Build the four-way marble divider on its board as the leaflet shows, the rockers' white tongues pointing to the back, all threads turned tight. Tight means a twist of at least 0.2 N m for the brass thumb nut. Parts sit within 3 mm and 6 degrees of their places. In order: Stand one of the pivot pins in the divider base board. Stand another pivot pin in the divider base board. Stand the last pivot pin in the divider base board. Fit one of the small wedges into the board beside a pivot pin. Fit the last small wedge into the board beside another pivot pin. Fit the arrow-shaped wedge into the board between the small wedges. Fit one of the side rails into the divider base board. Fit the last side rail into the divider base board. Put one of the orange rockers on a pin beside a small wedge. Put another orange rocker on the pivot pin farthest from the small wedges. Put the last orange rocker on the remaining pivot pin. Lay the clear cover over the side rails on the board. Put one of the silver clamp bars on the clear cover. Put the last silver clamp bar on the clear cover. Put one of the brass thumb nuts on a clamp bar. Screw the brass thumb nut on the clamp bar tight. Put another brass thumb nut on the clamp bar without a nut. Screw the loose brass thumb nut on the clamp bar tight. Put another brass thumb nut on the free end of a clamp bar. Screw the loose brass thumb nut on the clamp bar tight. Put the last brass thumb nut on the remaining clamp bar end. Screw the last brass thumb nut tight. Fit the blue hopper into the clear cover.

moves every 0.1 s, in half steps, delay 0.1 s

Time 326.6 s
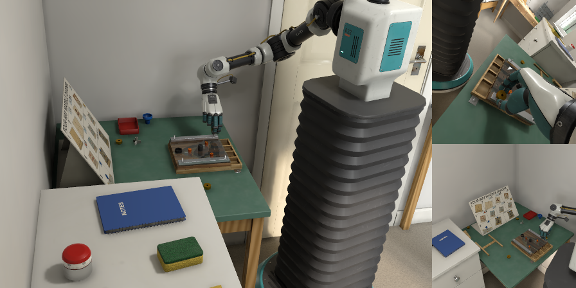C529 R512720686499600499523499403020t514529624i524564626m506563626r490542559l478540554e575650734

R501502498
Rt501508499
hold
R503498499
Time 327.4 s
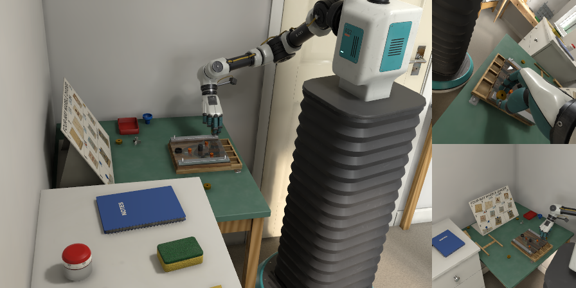C529 R512721686499600499523499403020t514529625i524564626m506563626r490542559l478540554e576650733

R501500498
Rt502508498i500496499
hold
hold
R501500498t501504499i499498499m500498499
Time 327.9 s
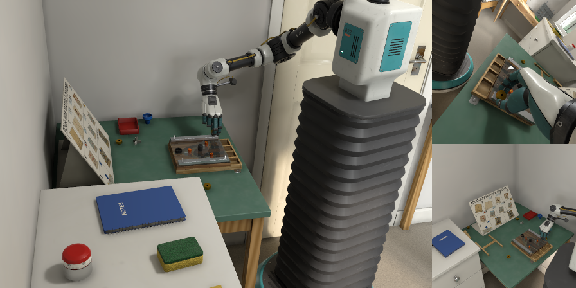C529 R512721686499600499523499403019t515529625i524564626m506563626r490542559l478540554e576651733

R500504500503500499500t499500500i499500500m500499500
R500506500t499500500m500501500
R501504498500506500500
R501502498500538500500i500499500m500499500
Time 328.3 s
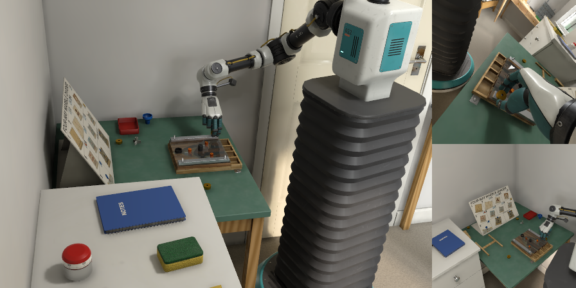C529 R511723686500600500523500403022t514528625i524565626m506564626r490542559l478540554e576652731

R500500500502576501500m500499500
R502498501500590500500
R503496499499584502500
R501498498499578502500t501501500m500498499
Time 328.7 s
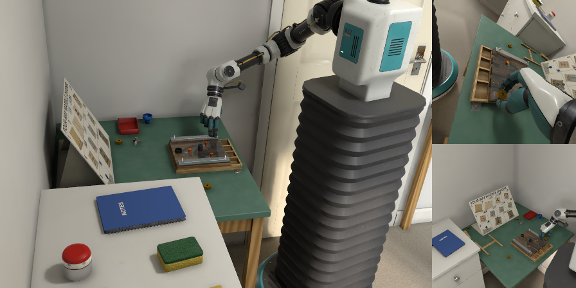C529 R511723686500600500476500403022t514528625i524565626m506565627r490542559l478540554e581646739

R501498496499574502500
R501496496500574500500i500498499m500497499
R501496496500572500500m500497499
R499498497500572500500m500496499
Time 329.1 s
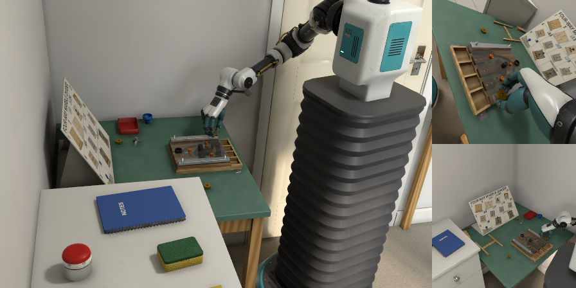C529 R512723686500600500432500427022t514528625i524565626m506565627r490542559l478540554e591646742

R501498498499580502500
R501498498502592501500m500497499
R501498498502604501500
R499498497502614501500
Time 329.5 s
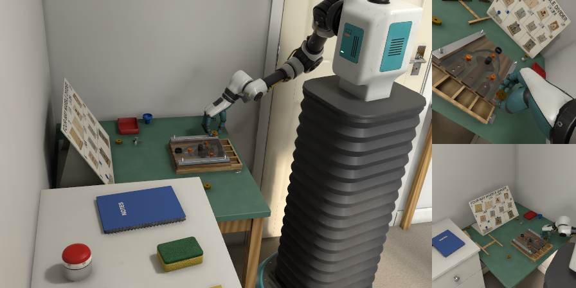C529 R512723686500600500403500476021t514528625i524565625m506563626r490542559l478540554e603658733

R499498497502622501500
R499498496503628499500m499498499
R499500496503628499500t502502499
R497500495503628499500t502503499
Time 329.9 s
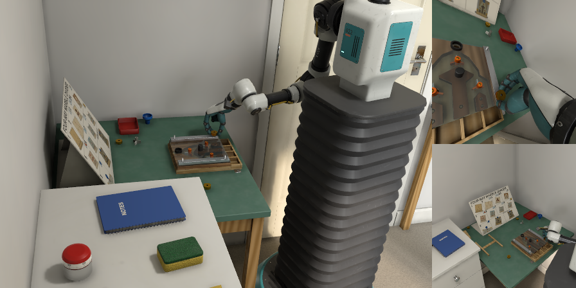C529 R512723687500600499417500556021t514527625i524564625m506562626r490542559l478540554e608675706

R497498495501628498500i499499500
R497498495501628498500
R497496497501616498500t502507499m501498499r500499507l500499506
R499496497503574499500t502511497i500497499m501496498r500499505l501499504
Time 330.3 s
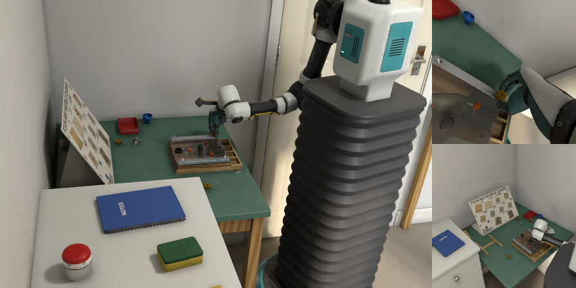C529 R512723686499600499489501599021t514527625i523564625m505562625r490542559l478540554e594680685

R501496498501532498500t502515496i500494498m500492497r500500501l501500500
R501496498501506498500r500500497
hold
Rt502510498i499498500m500494498r500500498l500500498
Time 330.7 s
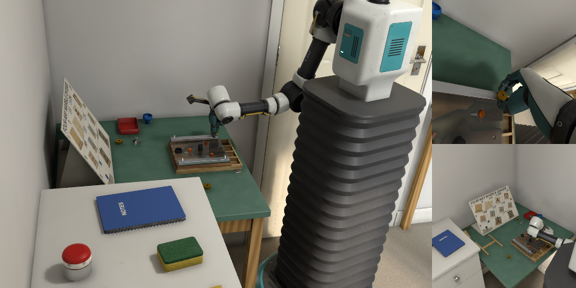C529 R512723686500600500512500599019t513529624i524562625m506562625r490541561l479540556e586679681

R501496498500494500500t501505499i499499500m500497499r500500499l500500499
R501496498500484500500t500499500i500500499m500501500r500500501l500500501
R501496498498454499500t500498500i500502500m500502500
R501498498498414499500t500497500i500503500m500503500
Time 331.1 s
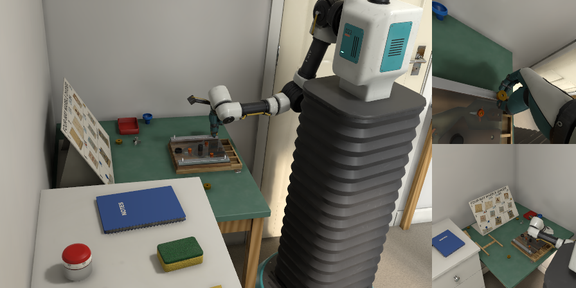C529 R511723686500600500504500600021t513527625i524563625m506564626r490541561l478540555e587679681

R503498499500384500500
R504498501502372501500i500501500
R502496501499372502500m500502500r500500501l500500501
R503498499499372502500t501501500i500501500r500500502l500500502
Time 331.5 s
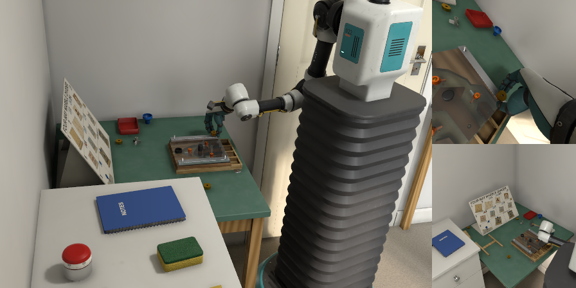C529 R511723686501600501433500574026t513525625i524566625m506566626r490541562l478540556e602679692

R501498498499372502500
R501498498500372500500r500500502
R501496496498380499500r500500502l501500501
R501496496498390499500t501500500
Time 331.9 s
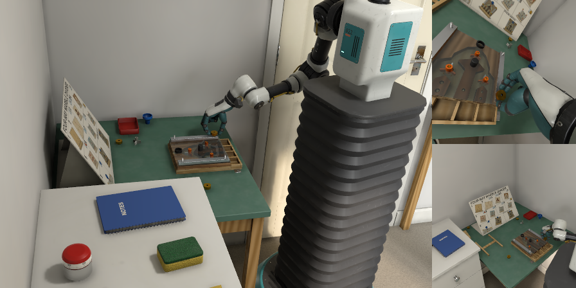C529 R511723686500600502400500497027t514526625i524567625m506568626r490541564l478540558e608669719

R501496496498402499500r500500502
R499498497498414499500l500499501
R499498497498422499500
R498498499498426499500
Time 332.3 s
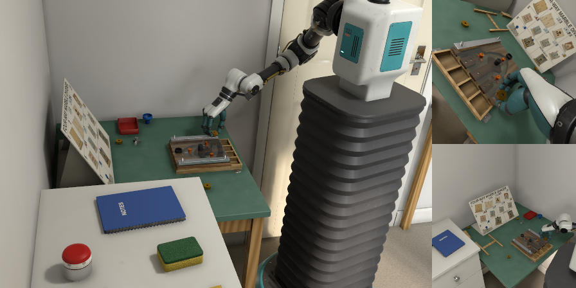C529 R512723686499600501423500436027t515526625i524567625m506568626r490541566l479539559e598652738

R500498500499426497500
R500496500499426497500
R501496498499426497500
R499496497498422499500
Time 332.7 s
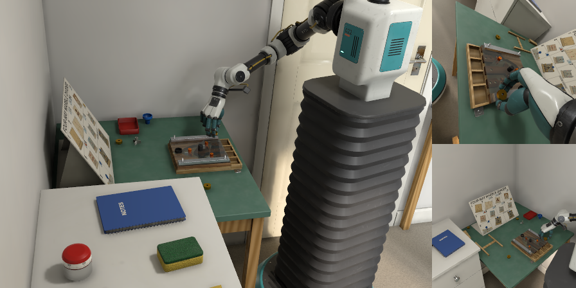C529 R512723686499600501463500407027t515526625i524567625m506568626r490541566l479539559e586644742

R499496497498410499500
R501494498501398498500
R501494496499420497500
R501496496499460497500
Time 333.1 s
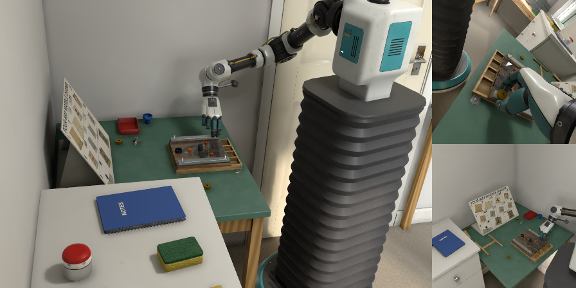C529 R511723686499600500524500403027t515526625i524567625m506568626r490541566l479539559e577651733

hold
R503496499
hold
R501496498500502500500t500505500i500496501m500495500
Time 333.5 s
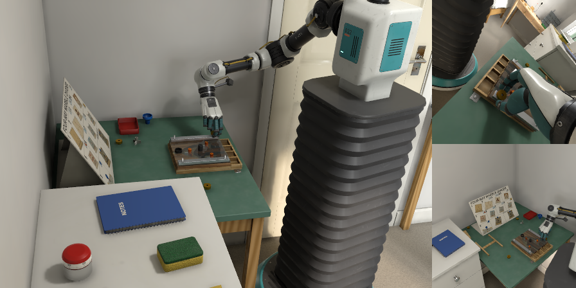C529 R511723686500600499533499406027t515526625i524567625m506568626r490541566l479539559e574654729

R501498498500510500500
R501498498503526499500t500502500i500499500m500498500
R503498499503560499500t501510497i499497498m500497498r500500498l500500499
R503498499502588501500t502517494i499494497m500493496r500500497l501500497
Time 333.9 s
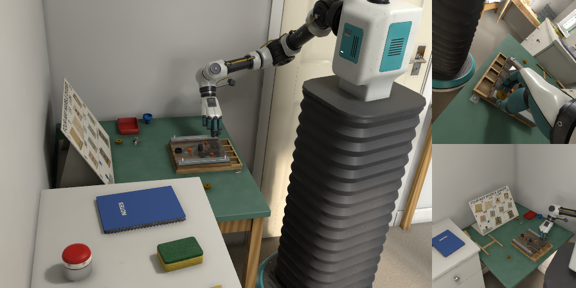C529 R511723686500600500521500402022t515528625i524565626m506565626r490541566l478539559e575653730

R503498499499594502500t503518494i499493497
R503498499497584501500t503521493i498490497m500490496r500500497l501501497
R501496496499576502500t504526490i498487496m499487494r500500497
R501496496500574500500t504527489i498486496m499486494l501501498
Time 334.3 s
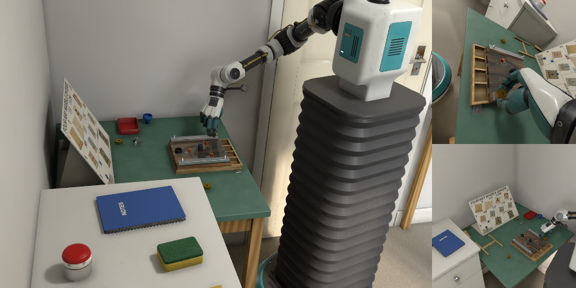C529 R511723687500600500462500408019t514531624i524565625m506564625r490540562l479540556e584644741

R502496494499572502500t504527489i498485495r500500497l500500498
R502496494499572502500t505526490l500500498
R502496494499576502500t505525491i498486496m500488495r500501497l500500498
R499496496500584500500t505523492i498488497m500489496r500501497l500501498
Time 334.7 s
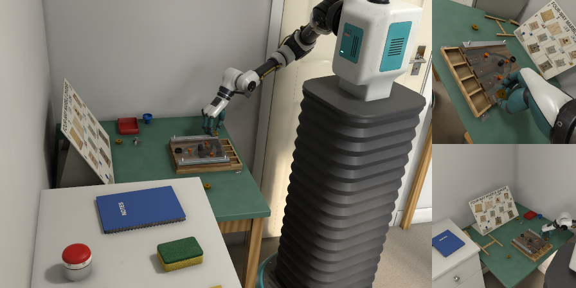C529 R512723687500600500423500437017t514531624i524564625m505563624r490540559l479540553e594648741

R499496496502594501500t504521493i498489497m501491497
R499496496502606501500t504518494i498491497m501492497r500501498l500501499
R497496495502616501500t503515495i499492497m500494497l500501499
R497498495502624501500t503513496i499493498m500495498r499501499
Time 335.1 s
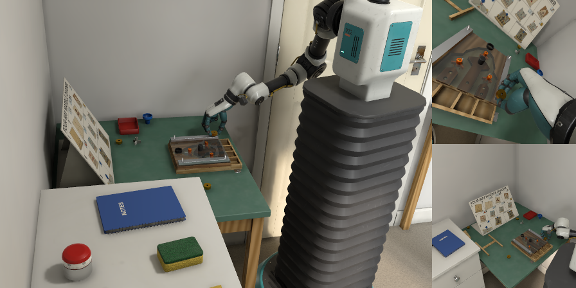C529 R512723687500600499400500497018t515531624i523565625m506563625r490542557l478541551e606663727

R497496495502630501500t502513496r499501499
R497496497502632501500t502517495i499492498m500494498
R497496497503630499500t502520494i499491497m499493497
R497496497503630499500
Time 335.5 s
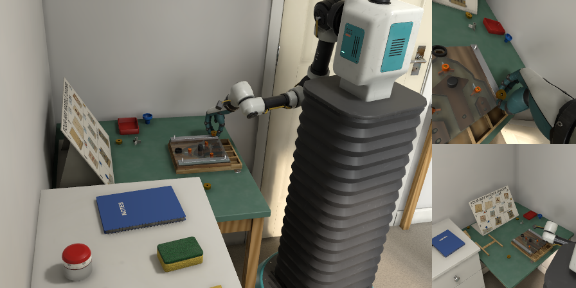C529 R512723686500600499433501575019t515529624i524564625m506562625r490543556l478542551e606678698

R496496499503630499500t503519494
R496496499503610499500t504519494i498493498
R496494499503566499500
R498494499503526499500
